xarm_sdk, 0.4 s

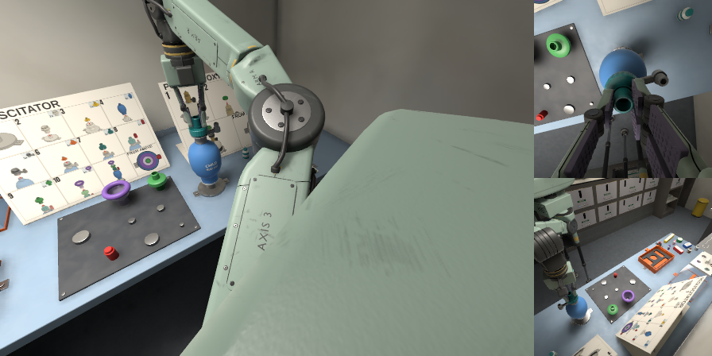R 661 -401 244, 0 0 -100, -58 -81 0, 20. Base. Camera 204 -68 515, 43 -61 -67, -82 -57 0
arm.set_servo_cartesian([660.7, -400.7, 243.7, 179.7, 0.0, -35.6])
arm.set_gripper_position(140)
base.move(0.0, 0.0, 0.0)

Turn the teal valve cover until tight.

arm.set_servo_cartesian([661.1, -401.9, 242.7, 179.8, -0.3, -87.6])
arm.set_gripper_position(85)
